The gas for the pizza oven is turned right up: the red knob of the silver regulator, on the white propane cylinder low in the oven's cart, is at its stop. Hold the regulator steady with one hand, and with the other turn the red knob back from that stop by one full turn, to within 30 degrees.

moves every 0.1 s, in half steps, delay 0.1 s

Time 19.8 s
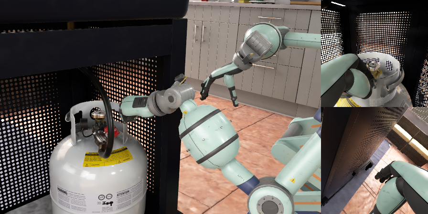C520 R547584499500600500416500555096t515488623i521606624m504606625r487607622e608538558 L479590466485577562597522496000t518438614i514428627m507455562r490457556e562610397

L520498496
L518498497
hold
hold
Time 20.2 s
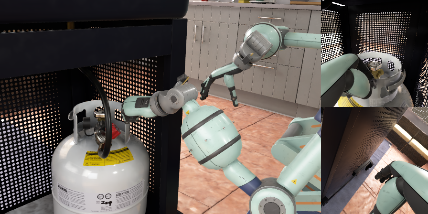C520 R547584499500600500416500555096t515488623i521606624m504606625r487607622e608538558 L480590466485577562597522496000t518438614i514428627m507455562r490457556e563611397

hold
hold
L511498500
L507498501
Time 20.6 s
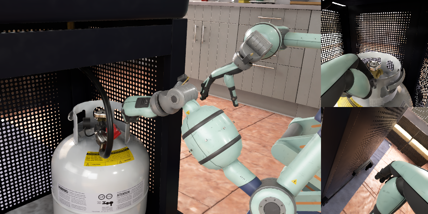C520 R547584499500600500416500555096t515488623i521606624m504606625r487607622e608538558 L480590466485577562597522496000t518438614i514428627m507455562r490457556e563611397

L505498502
L505498502
L505498502
L505498502
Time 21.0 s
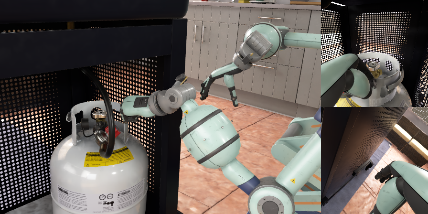C520 R547584499500600500416500555096t515488623i521606624m504606625r487607622e608538558 L479590466485577562597522496000t518437614i514428627m507455562r490457556e562610398

L506498504
L508498503
L508500503
L509500505
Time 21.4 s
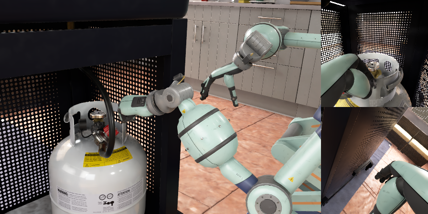C520 R547584499500600500416500555096t515488623i521606624m504606625r487607622e608538558 L477590467485577562597522496000t518437614i514428627m507455562r490457556e561610398

L509500507
L510500509
L513500510
L516500513
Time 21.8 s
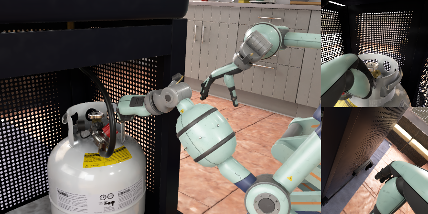C520 R547584499500600500416500555096t515488623i521606624m504606625r487607622e608538558 L476590467485577562597522497000t518437614i514428627m507455562r490457556e560609399

L519500514
L519500514i510549478
L519500514
L519500516
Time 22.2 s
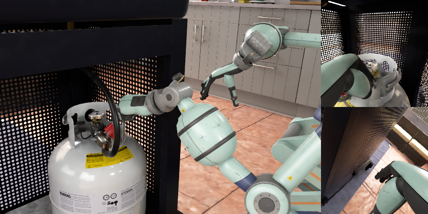C520 R547584499500600500416500555096t515488623i521606624m504606625r487607622e608538558 L477590468484577562597522497000t518437614i514428627m507455562r490457556e561610400

L519500516
L519500516
L519500516
L521500515
